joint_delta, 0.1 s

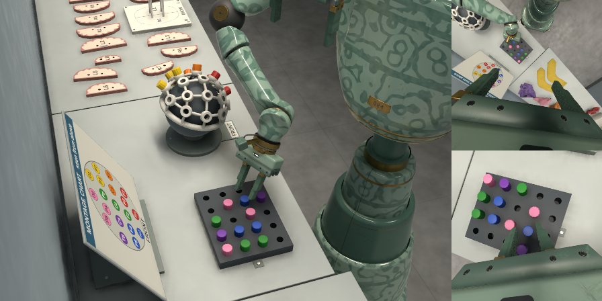R joints 50 40 -105 101 30 -70 -64, 390 -189 875, 49 0 -87, -1 -100 0, 37. L joints 130 -6 -102 63 -88 116 -152, 405 -74 1413, 0 0 -100, 0 100 0, 110. Torso joints 509. Base. Camera 1180 427 1959, -55 -48 -69, -67 74 2

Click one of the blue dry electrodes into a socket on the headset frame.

R503490484482490513511500 L501500500498500502498500 T499 B500500500
